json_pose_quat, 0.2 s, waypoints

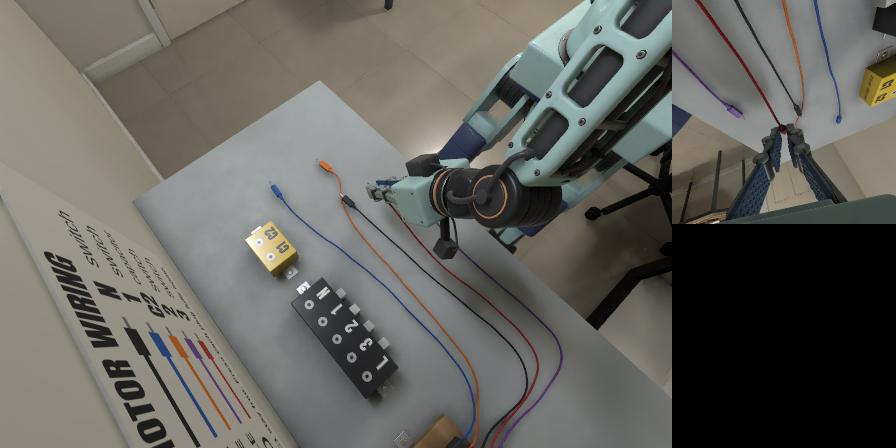R 446 -97 75, 0 -61 -79, 98 -14 10, 11. Camera 691 84 620, -24 -31 -92, -76 65 -2
{"arm": {"position": [0.446, -0.097, 0.075], "rotation": [0.247, 0.725, 0.608, -0.209], "gripper": 0.011}}

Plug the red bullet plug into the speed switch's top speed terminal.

{"arm": {"position": [0.469, -0.079, 0.094], "rotation": [0.208, 0.763, 0.591, -0.157], "gripper": 0.000}}
